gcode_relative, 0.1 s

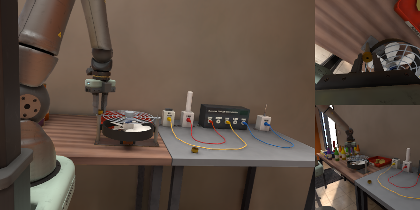R 404 -138 932, 0 0 -100, 67 -74 0, 25. Base. Camera -460 -207 1130, 97 -18 -18, -17 -98 9

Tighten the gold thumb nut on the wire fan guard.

G91 G1 X0.0 Y0.0 Z0.0 A0.0 B0.0 C-11.5 S0.4
